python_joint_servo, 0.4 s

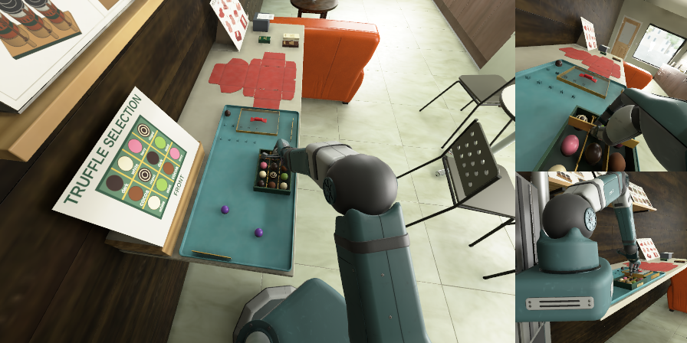R joints -64 55 90 -10 30, 338 629 62, -18 32 -93, 76 64 7, 0, tips 15 40 123, 16 52 125, 7 45 63. Torso joints 710. Base. Head 55 58. Camera -20 230 797, 30 43 -85, 82 -57 0
arm.servo_j([-1.112, 0.954, 1.563, -0.167, 0.527])
arm.gripper.move(0.000)
arm.move_thumb(0.015, 0.040, 0.123)
arm.move_index(0.016, 0.052, 0.125)
arm.move_middle(0.007, 0.045, 0.063)
torso.move(0.710)
base.move(0.000, 0.000, 0.000)
head.move(0.959, 1.014)

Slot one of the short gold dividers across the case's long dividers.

arm.servo_j([-1.111, 0.959, 1.594, -0.238, 0.558])
arm.move_thumb(0.017, 0.049, 0.120)
arm.move_index(0.018, 0.043, 0.122)
head.move(0.957, 1.014)
